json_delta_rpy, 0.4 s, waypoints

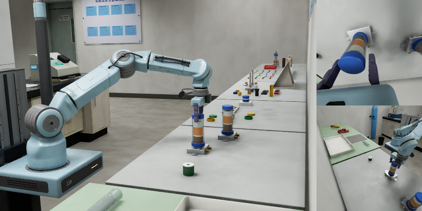R 562 402 150, -1 0 -100, 0 100 0, 66. Camera 967 -1145 498, -35 92 -18, 93 36 -3

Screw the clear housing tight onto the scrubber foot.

{"arm": {"position": {"x": -25.7, "y": -11.9, "z": 0.6}, "rotation": {"roll": 0.2, "pitch": -0.4, "yaw": 50.9}}}
